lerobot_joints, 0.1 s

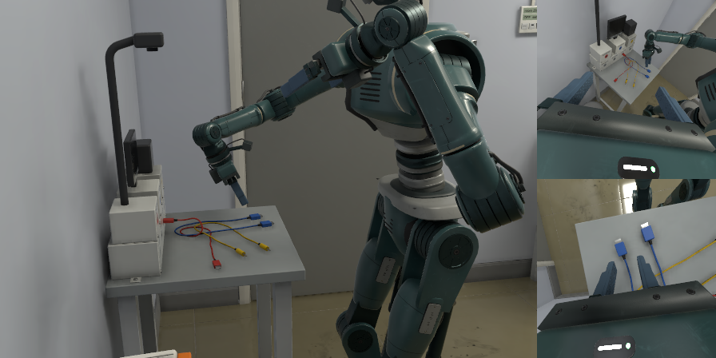R joints 52 42 -68 88 79 -103 -139, 391 -236 69, -42 -1 -91, -4 100 1, 37. L joints 10 57 44 131 -63 93 -10, 316 280 447, 45 -74 -50, -84 -54 3, 110. Torso joints 485. Base. Camera 554 1237 576, -15 -94 -29, -99 17 -2
{"right_j1.pos": 51.9, "right_j2.pos": 41.7, "right_j3.pos": -67.6, "right_j4.pos": 88.1, "right_j5.pos": 79.3, "right_j6.pos": -103.3, "right_j7.pos": -139.1, "right_grip.pos": 34, "left_j1.pos": 9.6, "left_j2.pos": 57.0, "left_j3.pos": 43.7, "left_j4.pos": 131.1, "left_j5.pos": -62.6, "left_j6.pos": 93.1, "left_j7.pos": -9.7, "left_grip.pos": 100, "t1.pos": 484.8, "forward.pos": 0.0, "left.pos": 0.0, "turn_left.pos": 0.0}

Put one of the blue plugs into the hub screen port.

{"right_j1.pos": 51.9, "right_j2.pos": 42.3, "right_j3.pos": -71.1, "right_j4.pos": 90.3, "right_j5.pos": 77.3, "right_j6.pos": -102.6, "right_j7.pos": -145.1, "right_grip.pos": 34, "left_j1.pos": 9.6, "left_j2.pos": 57.1, "left_j3.pos": 43.7, "left_j4.pos": 131.1, "left_j5.pos": -62.5, "left_j6.pos": 93.1, "left_j7.pos": -9.6, "left_grip.pos": 100, "t1.pos": 484.3, "forward.pos": 0.0, "left.pos": 0.0, "turn_left.pos": 0.0}
